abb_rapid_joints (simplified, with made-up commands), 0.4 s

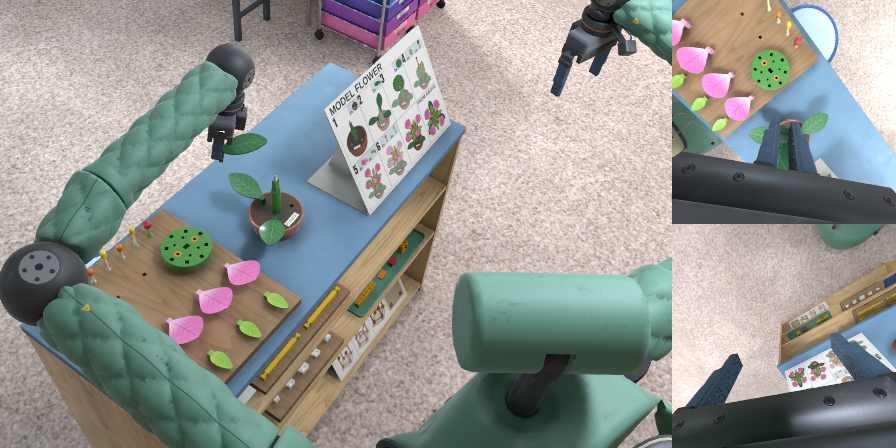R joints 37 102 -12 112 -71 110 -160, 493 -651 429, 0 0 -100, 0 100 0, 110. L joints 105 23 -93 89 94 -98 -59, 830 1 309, 11 15 -98, 82 -57 0, 12. Torso joints 616. Camera -77 450 1293, 48 -42 -77, -60 -80 5
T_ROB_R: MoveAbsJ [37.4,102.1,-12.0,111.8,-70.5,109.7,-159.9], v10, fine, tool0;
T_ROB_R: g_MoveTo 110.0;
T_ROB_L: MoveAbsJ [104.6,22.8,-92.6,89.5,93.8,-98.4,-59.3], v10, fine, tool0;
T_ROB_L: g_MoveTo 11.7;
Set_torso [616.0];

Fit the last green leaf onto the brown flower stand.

T_ROB_R: MoveAbsJ [37.3,102.0,-11.7,111.9,-70.5,109.8,-159.8], v10, fine, tool0;
T_ROB_L: MoveAbsJ [107.7,12.8,-91.5,80.9,99.4,-102.2,-40.8], v300, fine, tool0;
T_ROB_L: g_MoveTo 0.0;
